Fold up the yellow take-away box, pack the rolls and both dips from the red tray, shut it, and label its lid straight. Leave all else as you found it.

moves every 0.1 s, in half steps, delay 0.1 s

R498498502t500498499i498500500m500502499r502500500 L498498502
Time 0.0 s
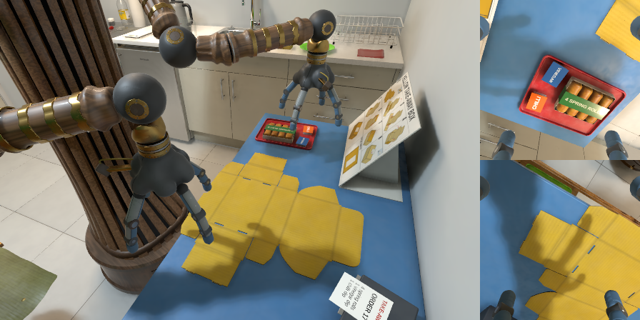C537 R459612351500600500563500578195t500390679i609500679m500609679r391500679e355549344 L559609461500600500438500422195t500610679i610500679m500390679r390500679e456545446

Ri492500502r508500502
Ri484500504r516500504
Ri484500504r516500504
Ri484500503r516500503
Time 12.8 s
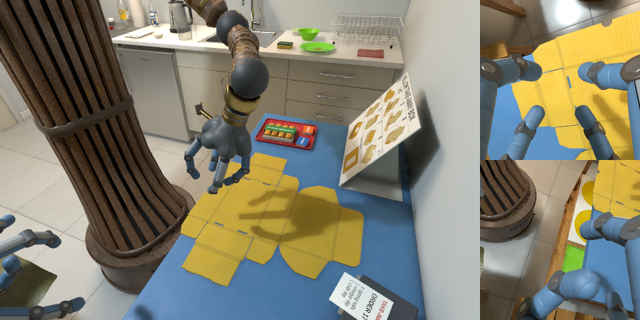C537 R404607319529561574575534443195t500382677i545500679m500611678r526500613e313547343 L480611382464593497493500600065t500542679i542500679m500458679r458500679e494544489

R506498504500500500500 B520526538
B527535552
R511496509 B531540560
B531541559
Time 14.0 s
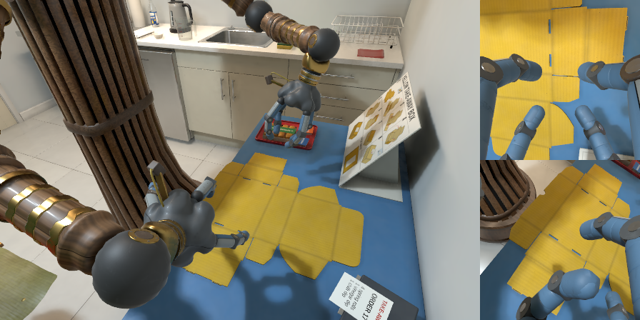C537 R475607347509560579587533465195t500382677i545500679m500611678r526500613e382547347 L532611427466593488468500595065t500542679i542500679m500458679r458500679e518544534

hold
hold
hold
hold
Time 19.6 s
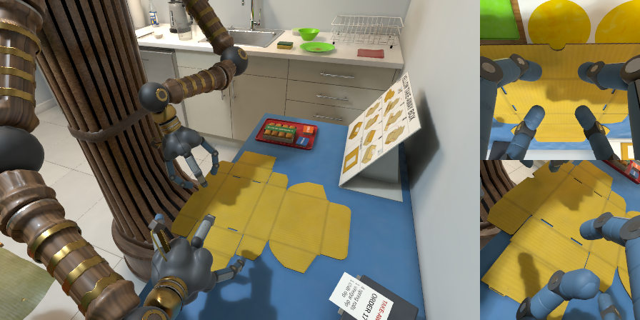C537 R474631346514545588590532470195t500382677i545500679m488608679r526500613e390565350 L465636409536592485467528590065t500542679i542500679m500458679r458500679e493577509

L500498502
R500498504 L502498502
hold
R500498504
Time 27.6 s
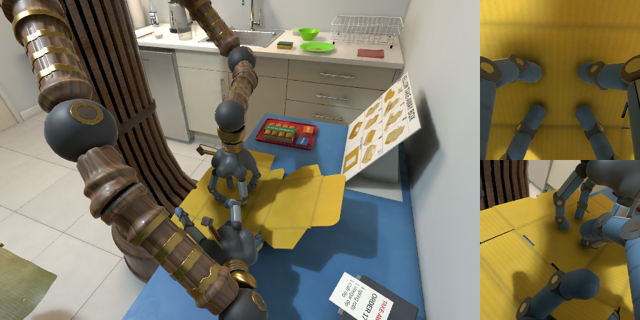C537 R485635363481530594591540505195t500382677i545500679m484609678r526500613e431553349 L493648402500600500460500592063t500542678i542499678m500460678r457500678e500576506

Lt500491497i487501496m500512496r512500496
R500496502498498496500 Lt500491497i488501496m500512496r512500496
R494502504493496488500 L498526502t500492498i492501497r508500497
R486508507485494479500 Li497500500m500503500r503500500
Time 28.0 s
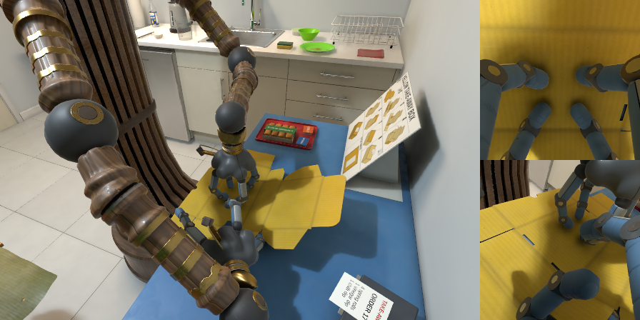C537 R485636363481531593592539506195t500382677i545500679m484609678r526500613e431553349 L492649403499600503461497592048t500538676i530500674m500471674r468500674e500576505

R479512509480492473500 Lt500496500i501500501m500499501r499500501
R477514509478490468500 Lt500497501i504500502m500496502r496500502
R477516513482492467500e430474461 Lt500499501i506500502m500493503r494500502
R475518514486494467500 Lt500500502i508500503m500491504r493500503
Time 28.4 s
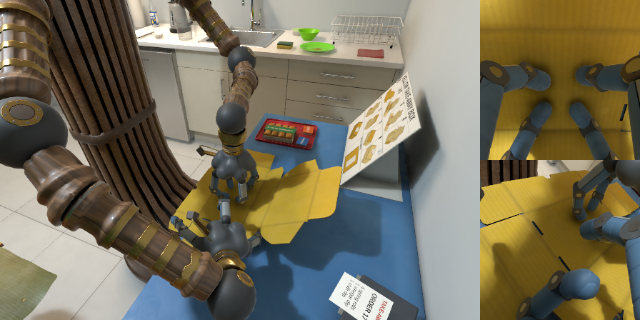C537 R482639364485547587598521506195t500382677i545500679m485613676r526500613e416547338 L492649403498600504461496592047t500538676i529500674m500472674r469500674e500576504

R471520514490494465500 Lt500501502i508500503m500491504r492500503
R469520512496494462500 Li508500503m500491504r492500503
R475524508498496462500m501494502e436522500 Lt500501502m500491504r492500503
R484528507498496464500m499493502e449526507 Li507500503m500491504
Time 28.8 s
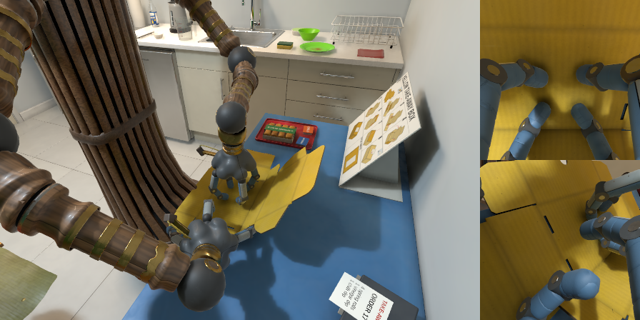C537 R477644365497554584600495507195t500382677i545500679m486613676r526500613e399546333 L492648402499600503461497592050t500539677i533500675m500469675r466500675e500576504

R490528505498496468500m497493502e461530511
R494524504498498472500m496493502e469526510
R496516504497498484500m496493502e484516507
Rt500498499m497494501 Lt500501501m500491503
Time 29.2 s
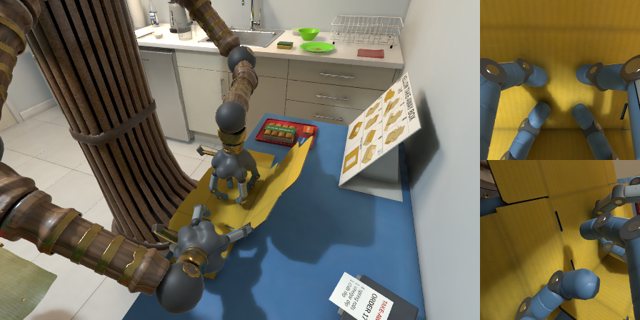C537 R476648366507555583597476508195t500382676i545500679m479611676r526500613e390550334 L492648402499600502461498592051t500539677i534500676m500468675r465500676e500576505

R498514502501498490500t500495497 Li506500502r494500502
Rt500492496 Lt500502502r494500503
Rt500491495m501496502
Lt500500501i503500502m500495502r497500502
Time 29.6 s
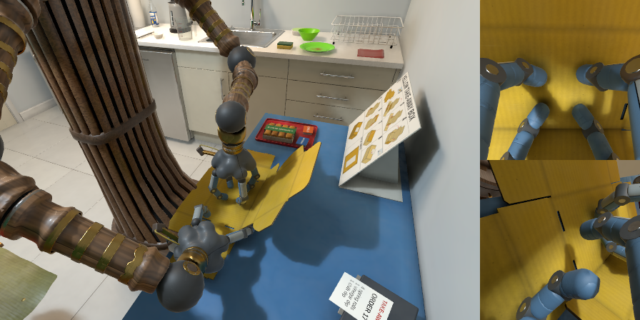C537 R475649366506556583597477508195t500374672i545500679m475608675r526500613e390550334 L492648402499600502460498592053t500539677i535500676m500467675r464500676e500576505

Rt500503502 Lt500499501m500496502
Rt500511507
R502504506501502490500t500512507
R507504516501512490500t500510506
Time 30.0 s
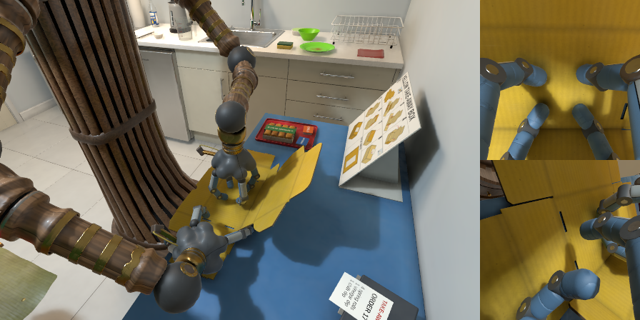C537 R475649366508556582597476506195t500374672i545500679m475607676r526500613e387551335 L492648402499600502461498592053t500539677i535500676m500467675r464500676e500576505

R508500527501522492500t500508504m503498501 Lt500500501
R508494533500526496500t499504502m504499501e437508506 Li504500502m500495503r496499502
R506492536500528496500t499499500m504503500e433508508
R503492540500530494500t499497498m505505499e427510511
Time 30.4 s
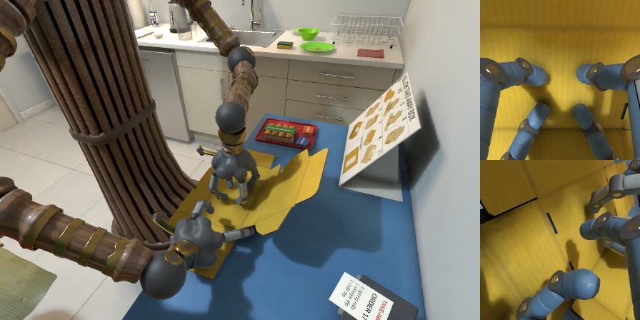C537 R477649370522557579597476490195t500379675i545500679m473605676r526500613e378552335 L493648402499600502461497592053t500540677i535501676m500467675r464501676e500576505

R503492540502530496500t499498499m506507499e431512516 Lt500500501i504499502m500494503r495499502
R504488538504528498500t499498499m507507499e441510516
R504480534508520501500t499499499m507505500e461506511
R502468524516510505500t499500500m508502501e490502503 L498526502
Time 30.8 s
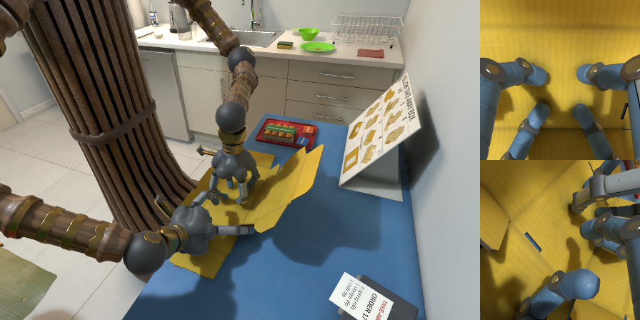C537 R478647376539555574592477468195t500374673i545500679m472611674r526500613e364553337 L492648402499600502461498592053t500540677i535501676m500467676r464501676e501576505

R505460520521504509500t500503502m508499502
R511460519523502512500 Lt500498501i503497502r497499502
R511468519517500509500 Lt500497500i502496501m499494502r498499501
R507482516510500505500
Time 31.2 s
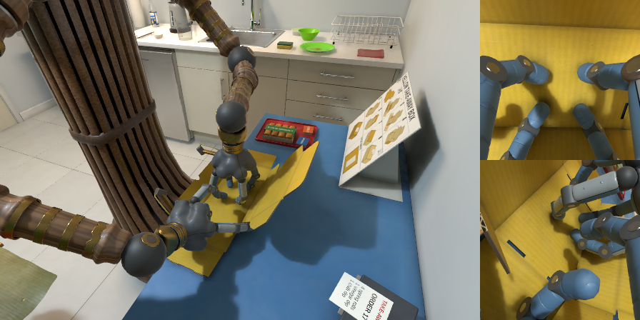C537 R479640378538547580592488463195t500373672i545500679m473612673r526500613e364553337 L492648402499600502461497592053t500541678i535504676m501468675r464501676e501576505

Lr497499501
Lm499495502r498499501
Lt500496500i500497501m499497502r500499501
Rt500497497 Lt500495499i498497500m499498501r502499500
Rt500496497 Lm499499501
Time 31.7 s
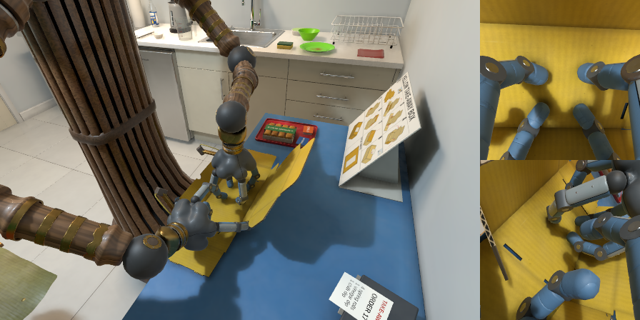C537 R479639378537545581593489464195t500373672i545500679m473613673r526500613e365553337 L492648402499600503461497592054t500541678i535503676m501468675r464501676e501576505

Rt500498498 Lm499498501
R503496512m507498502 Lt500494499m499499501
Li498499500m499500501r503499500
Rt499502500m506498502 Lt500493499
hold
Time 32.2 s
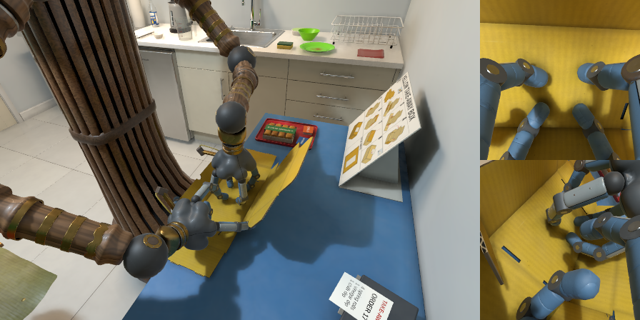C537 R479639379538545581592490463195t500368669i545500679m473613673r526500613e365553337 L493648402499600503461497592054t500541677i533500675m501468675r465501676e501575504

Lt500494499i500500501m499499501r500499500
Lt500495500i502500501m499498502r498499501
Lt500496500i504500501m499496502r496499501
Lt500497501i505500502m499495503r495500502
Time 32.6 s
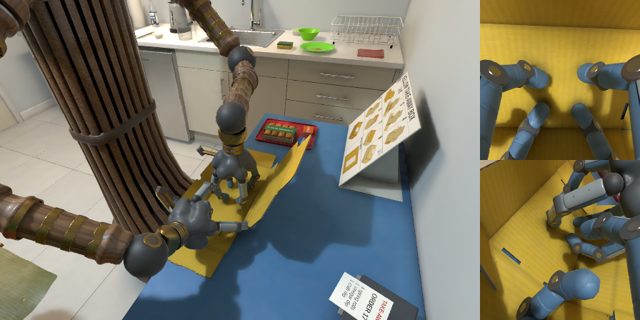C537 R479639379538545581592490462195t500368667i545500679m473613673r526500613e365553337 L493648402499600503461497592053t500541677i532500676m501468675r467500676e501575504

Lt500498501i506500502m500494503r495500502
Lr495500502
Rt500501500m510489505 Lt500499501i506500502m500493503r494500502
Rt500501499m509488506 Lm499492503
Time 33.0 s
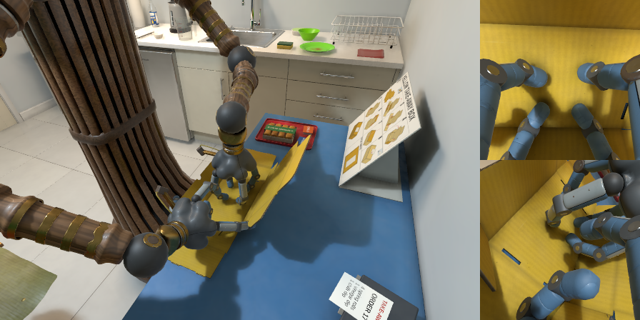C537 R479639379538545581592491462195t500368667i545500679m473613673r526500613e365553337 L493648402499600503461497592053t500541678i534500676m501468675r465500676e501575504

Rt500501499 Li506500502r494500502
Rt500502500m507493504
Rt500504502m506495503
Rt500507503 Li504500502m500494503r496500502
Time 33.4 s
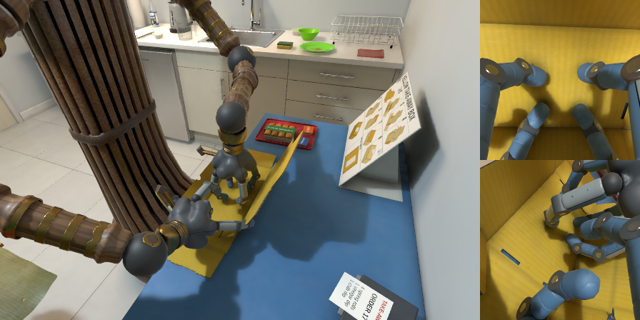C537 R479639379539545581592491461195t500366664i545500679m476608675r526500613e364553337 L493648402499600503461497592055t500541678i535500676m500467675r464500676e501575504

Rt500508504 Lt500498500i503500501m500495502r497500501
hold
Rt500504502
Rt500505502 Lt500496500i500500501m500498502r500500501
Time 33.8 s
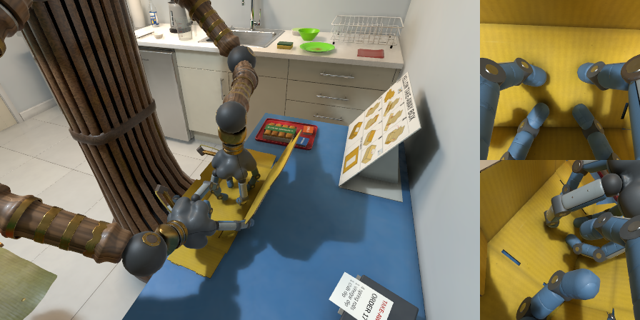C537 R479639379538545581592491462195t500370666i545500679m477608675r526500613e364553337 L493648402499600503461497592055t500541678i535500676m500467675r464500676e501575504

Rt500506502 Lt500493499i497500500m500501501r503500500
Rt500506502 Li496500499m500502500r504500499
Rt500506502m506494503 Li497500499m500501500r503500499
Rt500505501 Lt500495499i501500500m500499500r499500500
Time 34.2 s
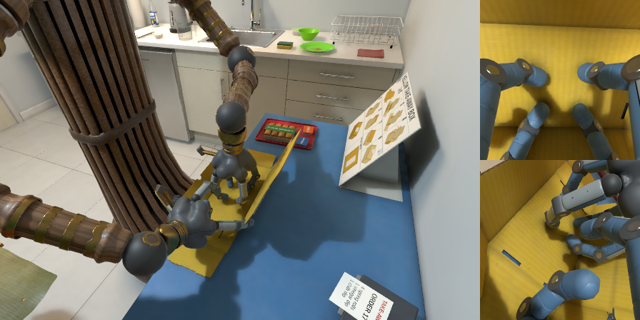C537 R479639379538545581592491462195t500373667i545500679m477608675r526500613e364553337 L493648402499600503461497592054t500541678i533500676m500467675r466500676e501575504

R506502506500500500500 Lt500497500i504500502m500496502r496500502
R506502504504502504500 Li505500502m500495503r495500502
R508504505505504508500 Lt500496500i503500501m500497502r497500501
R508506505505504508500
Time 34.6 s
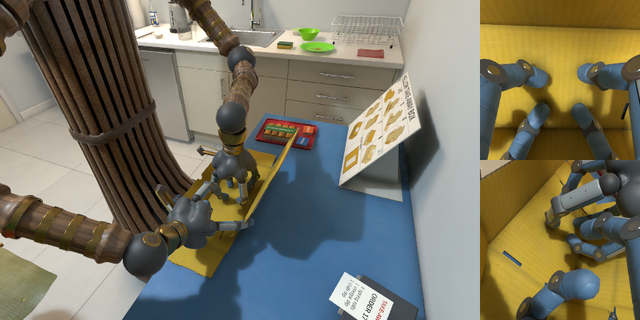C537 R479639379537545581592494461195t500377668i545500679m480608676r526500613e365553337 L493648402499600503461497592053t500541677i533500676m500468675r466500676e501575504

R506504504506504506500t500504501m502494502
Rt500505501m503493503
Rt500506501m505492503
Rt500506501m505491503 Li501500501r498500501
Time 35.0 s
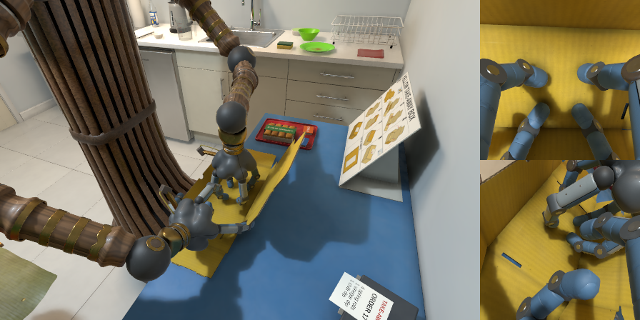C537 R480639379537544582591500459195t500380669i545500679m483607677r526500613e367553337 L493648402499600503461497592053t500541677i533500676m500468675r466500676e501575504

Rt500506501m505490503 Lm500498502r499500501
Rt500506501m505490503
hold
hold
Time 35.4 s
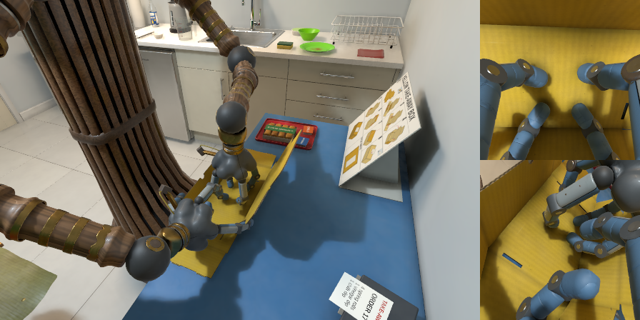C537 R479639379537544582591501459195t500385670i545500679m486603677r526500613e367553337 L493648402499600503461497592053t500541677i533500676m500468675r466501676e501575504

Li503500501m500496502r497499501
Lt500497500m500495502
Li504500501r496499501
hold
Li502500501m500496502r497500501
R504502506498500498500 Lt500495500i500500501m500498502r500500501
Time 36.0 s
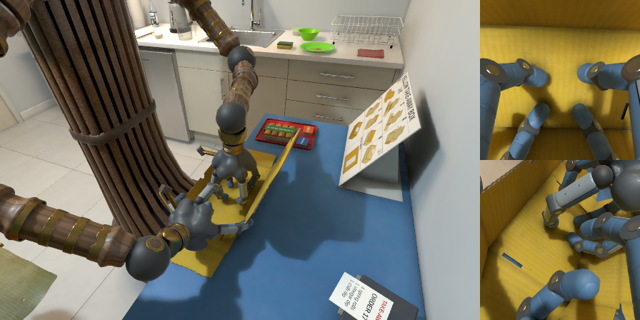C537 R480639379537544582591501459195t500386670i545500679m487602678r526500613e367553337 L493648402499600503461497592053t500541677i534500676m500468675r465500676e501575504

Lt500494499i498500500m500500501r502500500
hold
Rt500525507m510492502 Lt500495499i499500500m500498501r501500500
Rt500528506m510490502 Lt500496500i501500501r498500501
Rt500529505 Li503500501m500496502
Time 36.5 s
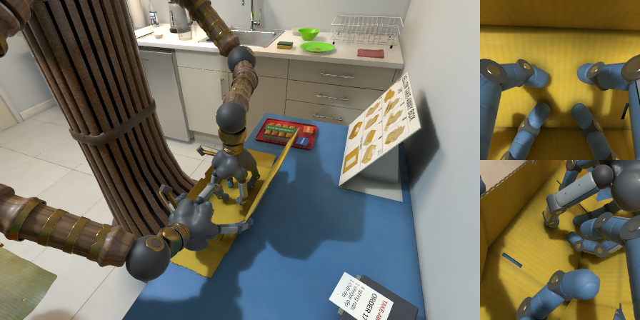C537 R480639379537544582591501458184t500397674i545500679m491600678r526500613e367553337 L493648402499600503461497592053t500541677i533500676m500468675r466500676e501575504

Rt500524503 Lt500497500r497500501
Rt500516504
Rt500511505m505494502
Rt500510504
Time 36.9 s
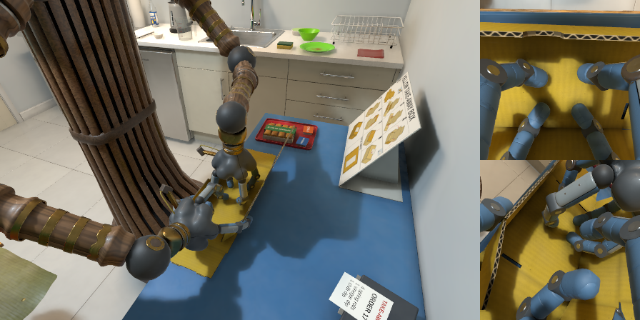C537 R480639379537544582591501458159t500420679i545500679m493598678r526500613e367553337 L493648402499600503461497592053t500541677i533500676m500468675r466500676e500575504

R502500504
Lt500496500i502500501m500497502r498500501
Li501500501
hold
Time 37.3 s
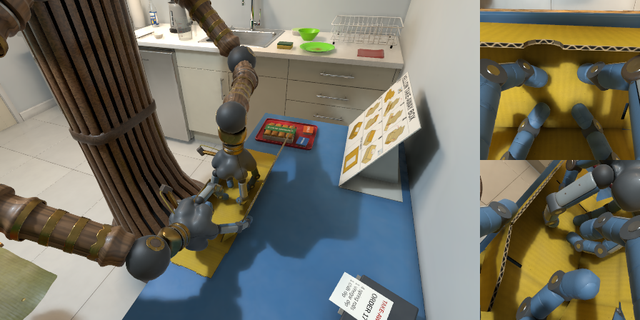C537 R480639379537544582591501458155t500424682i545500679m493598679r526500613e367553337 L493648402499600503461497592053t500541677i533500676m500468675r466500676e501575504

hold
Le481522509
Le463536510
Le451546509
Li503500501m500496502e445546508
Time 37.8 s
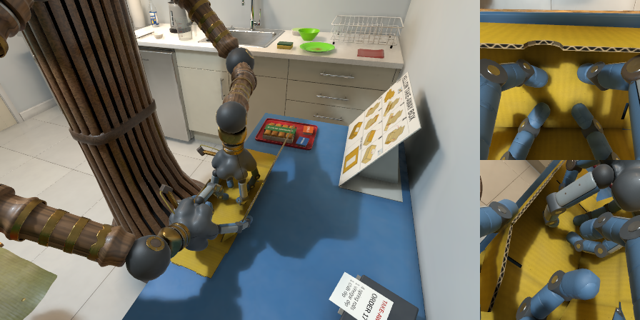C537 R480639379537544582591501458155t500424682i545500679m493598679r526500613e367553337 L493648402499600503461497592053t500541677i533500676m500468675r466500676e498578505

Lt500497500r497500501e445544508
Le445542506
Lm500495502e446540504
Lm500496502e446536504
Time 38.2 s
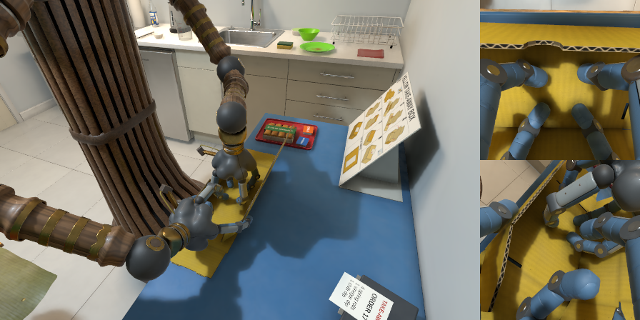C537 R480639379537544582591501458155t500424682i545500679m494598679r526500613e367553337 L493648402499600503461497592053t500541677i533500676m500468675r466500676e488585504

Lt500496500i502500501m500497502r498500501e446532504
Li501500501r499500501e448530503
Le448528503
Le450526503
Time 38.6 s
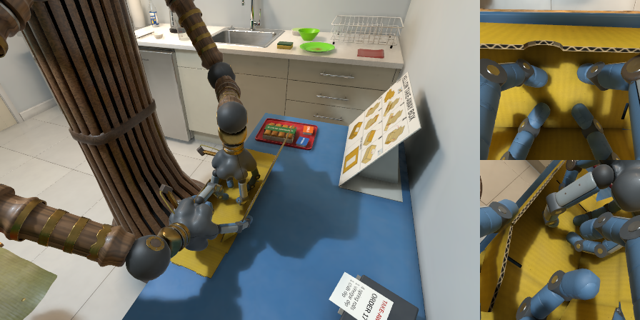C537 R480639379537544582591501458154t500424682i545500679m494598679r526500613e367553337 L493648402499600503461497592053t500541677i533500676m500468675r465500676e479590503

Le452524503
Li502500501m500496502r498500501e452522501
Lt500497500i503500501r497500501e454520501
Le456518501
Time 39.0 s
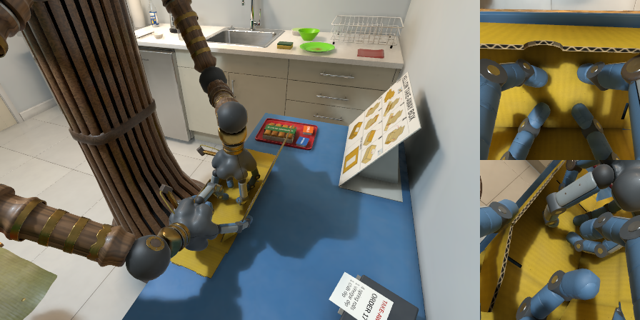C537 R480639379537544582591501458154t500424682i545500679m494598679r526500613e367553337 L493648402499600503461497592053t500541677i533500676m500468675r466500676e471593501

Lm500495502e456518501
Le462516504
Lt500496500i502500501m500496502r498500501
Li501500501m500497502r499500501
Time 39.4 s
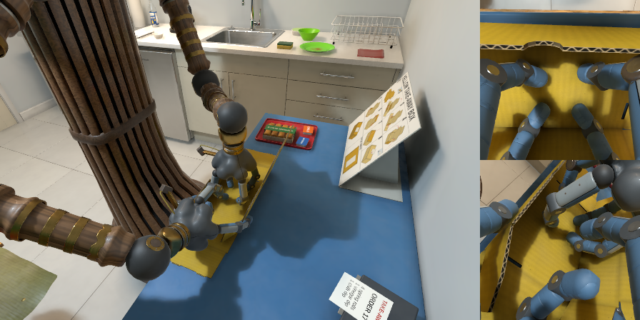C537 R480639379537544582591501458154t500424682i545500679m494598679r526500613e367553337 L493648402499600503461497592053t500541677i533500676m500468675r465500676e464595499

hold
hold
L502516524492500495500
L509506551488502495500i502500501r498500501
R502500504498496498500 L517500575484502499500t500500501i503500501m499497501r497500501
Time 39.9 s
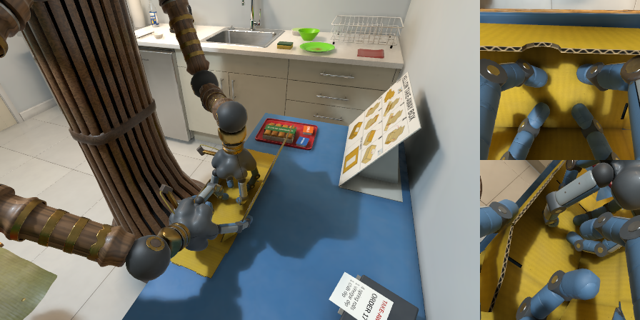C537 R480639379537544582591501458154t500424682i545500679m495598679r526500613e367553337 L493648404500600501462499592050t500536676i534500676m501466676r465500676e462598504

R500498502498494498500 L520496586482500503500t500505502i504500501m499496501
R500498502498494498500 L522494588480496505500i504500501m500496501r497500501
R500498500498494498500 L520496588478492507500t500506502m500497501r497500501
R500498498500492498500 L515498583475492508500t500507503i505500502m500495502r495500502
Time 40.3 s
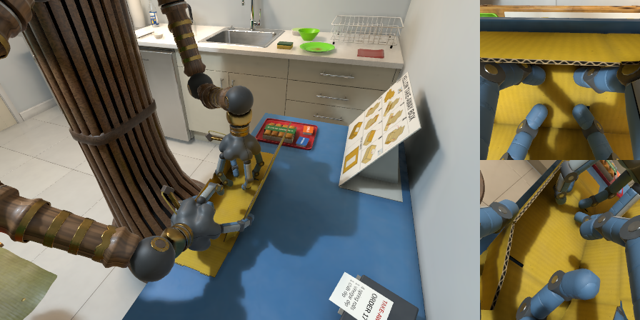C537 R480639379534544583592501461154t500424682i545500679m496598679r526500613e369553336 L497647419497599489461509592054t500536677i537500677m500463677r463500677e455604518

R502500496500490500500 L511496577475492508500t500509503
R504500498498490500500 L505496572473490508500t500509504r496500502
R504500498498490498500e532494494 L499496570473490508500t500509503m500499500
R502498498500488498500 L494498568473488510500t500509503
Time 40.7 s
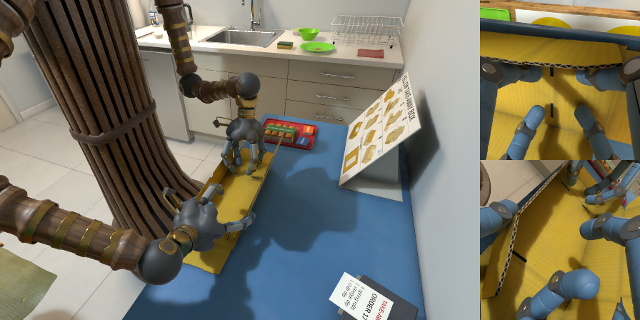C537 R481639379529544585595501467155t500424682i545500679m497599679r526500613e374553336 L500645434492595469454524586061t500539678i541499679m500458679r459500679e442609533

R502498498500488500500 L490498563473484510500i502502500
R504498500498488500500 L483500549479478513500t500508503r500501500
R504498500498488500500 L478500533487472515500t500508502
R504498498500488500500 L474502522493468518500
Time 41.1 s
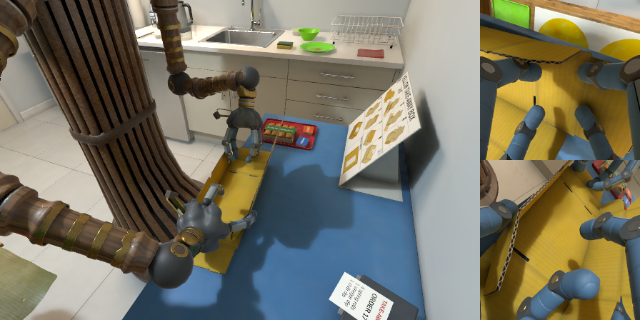C537 R481639379522544587597500475155t500424682i545500679m497599679r526500613e380552335 L498644446489587452442534574064t500542679i542500679m500458679r458499679e427610543

R504498498500488500500 L473502518493466518500i499500500
R504498500500488500500 L473502516493466518500t500503501r498501500
R504498502500488498500 L473500516493468518500
R504498504498488498500 L473500516491468519500t500499500r496503501
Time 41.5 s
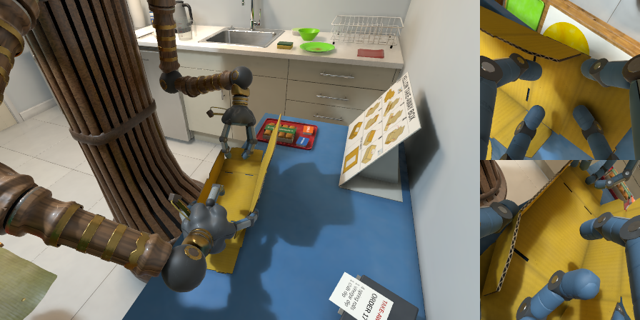C537 R482639378514544589599501484155t500424682i545500679m497599679r526500613e387552335 L493644449491583444422529555070t500548680i542501679m500458679r461498678e417609548

R504498502498488500500 L473500514491468519500t500495499r494504502
R504498502500490500500 L475502514491468517500t500495498
R504500502500492500500 L477502515491468517500t500496499r492505503
R502498502500492500500 L477502513491470519500r491506503
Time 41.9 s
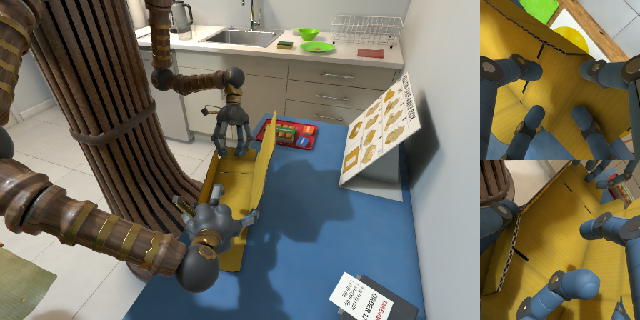C537 R483639378506544590600500493155t500425682i545500679m497599679r526500613e394551335 L488643452495578437408521534066t500544680i542501679m500458679r463497677e406607551

R502498502500492500500 L477502511489470519500t500499500r489507503
R502498502498494500500 L481504511489472519500r488507503
R502498502498496500500 L483506513489474517500r487507503
L487504509489478515500r487506503
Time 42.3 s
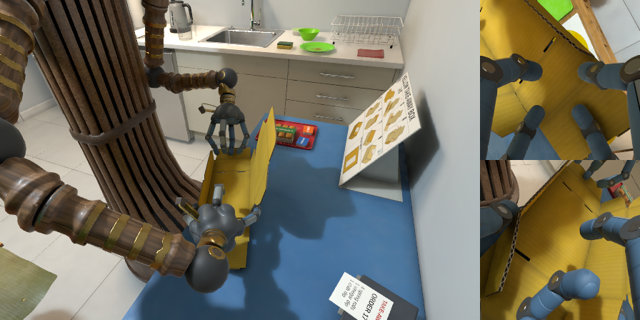C537 R483639378502544590600500498154t500425682i545500679m498599679r526500613e398551336 L485643453499573432401510512065t500542679i542501679m500458679r463499678e396604553

R500500502500498500500 L491504507491482513500r488505503
Lr489503503
L496502502r489502503
L496502502498498502500r489501503
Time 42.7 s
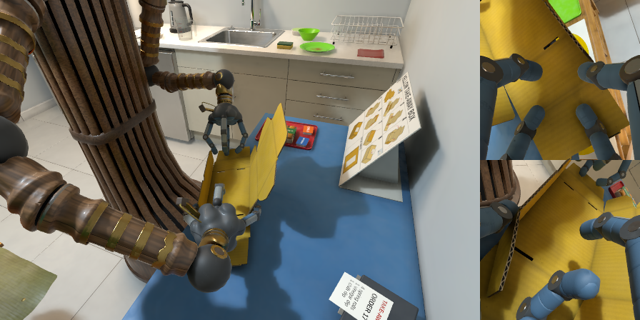C537 R484639379501544590600500499154t500425682i545500679m498598679r526500613e399551336 L484643455502570428400502500064t500542679i542501679m500458679r459503679e390602553

hold
Rt500488495m501493501r498500508 Lr489500503
Rm504492501r496500512
Rt500488495m505493501r495500512 Lr489500502
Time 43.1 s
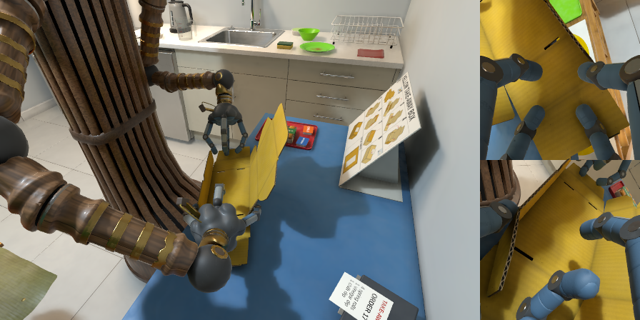C537 R484639379501544590600500499157t500421681i545500679m499597679r526500615e399551336 L483643455502569428400501499064t500542679i542501679m500458679r458502679e390602553

Rt500487496m505494501r495500512 Lr491499502
Rt500491499m505493501r494500512
Rt500502503m506493501r493500512 Lr492498502
Rt500510506m506493500r493500512 Lr493498501
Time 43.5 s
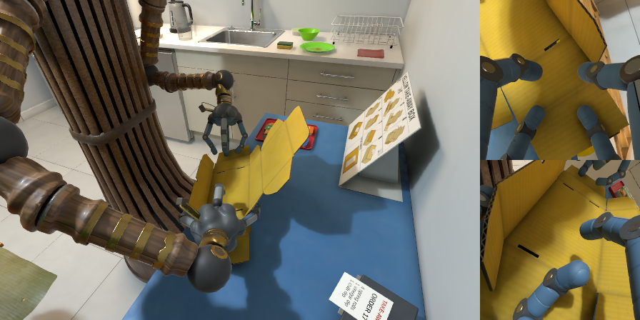C537 R484640378501544590600500499172t500402675i545500679m504593680r521500630e398551336 L483643455502569428400501499064t500542679i542501679m500458679r456502680e390602553

Rt500512505m506493500r492500511 Lr494498501
Rt500517505m506493500r492501511 Lr495498501
Lr496498501
hold
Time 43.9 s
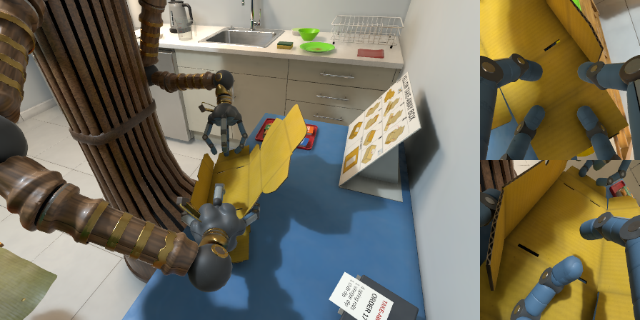C537 R484639378500545590600501500161t500411681i545500679m507592679r516500641e399551336 L483643455502569428400501499064t500542679i542501679m500458679r455501680e390602553

Lr497497501
hold
Lr498497501
hold
Lr498497501
